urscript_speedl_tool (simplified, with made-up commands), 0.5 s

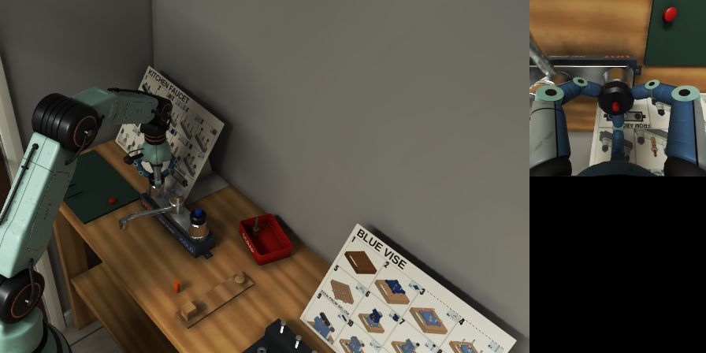R -218 1016 1180, 0 100 -1, -22 1 97, 41, tips 0 -31 134, 24 14 132, -23 14 132. Base. Camera 1125, 7 63 77, 99 -11 0

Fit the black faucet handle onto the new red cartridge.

speedl(in_tool([0.000, 0.000, 0.000, 0.00, 0.00, 0.00]), a=5)
rq_move(161)
set_thumb([0.000, -0.007, 0.004])
set_index([0.014, 0.007, 0.010])
set_middle([-0.016, 0.009, 0.009])
set_base([0.000, 0.000, 0.000])
